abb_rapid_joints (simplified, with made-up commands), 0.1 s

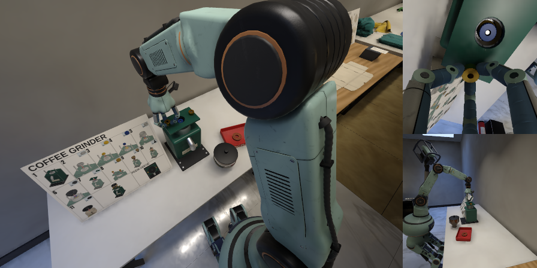R joints -20 17 90 -4 63 -168, 467 163 1001, 0 0 -100, -99 -15 0, 18, tips 0 -17 146, 16 9 146, -14 8 146. Torso joints 213. Base. Head -22 53. Camera 44 182 1452, 55 -22 -80, -37 -93 0
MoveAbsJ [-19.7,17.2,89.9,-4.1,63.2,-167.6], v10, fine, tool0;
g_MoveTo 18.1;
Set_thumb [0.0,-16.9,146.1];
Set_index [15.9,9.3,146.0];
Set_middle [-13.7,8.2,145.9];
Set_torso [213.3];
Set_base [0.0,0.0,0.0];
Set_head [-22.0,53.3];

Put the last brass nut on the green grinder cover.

MoveAbsJ [-19.6,17.4,90.3,-4.2,62.6,-167.6], v30, fine, tool0;
g_MoveTo 3.5;
Set_thumb [0.0,-1.7,138.7];
Set_index [-4.9,-2.0,133.1];
Set_middle [5.2,-1.2,134.9];
Set_base [-0.1,-0.1,0.0];
